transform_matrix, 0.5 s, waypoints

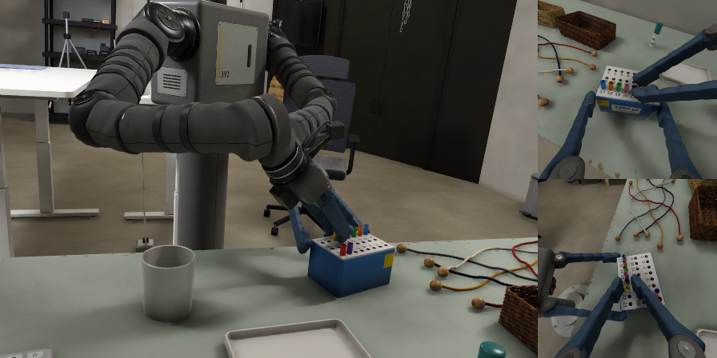R 608 -359 91, 29 63 -72, 91 -42 0, 16. L 592 -330 59, 74 -34 -57, -42 -91 0, 119. Camera 887 -1040 372, -51 82 -27, 83 54 8
right matrix: 0.303 0.907 0.291 0.608 0.649 -0.420 0.634 -0.359 0.698 -0.003 -0.716 0.091; gripper: 0.016
left matrix: 0.520 -0.420 0.744 0.592 -0.242 -0.908 -0.343 -0.330 0.819 -0.001 -0.574 0.059; gripper: 0.119

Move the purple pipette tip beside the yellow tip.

right matrix: 0.304 0.907 0.292 0.612 0.649 -0.421 0.633 -0.363 0.698 -0.003 -0.717 0.111
left matrix: 0.521 -0.420 0.743 0.592 -0.241 -0.908 -0.344 -0.330 0.819 0.000 -0.574 0.059; gripper: 0.108
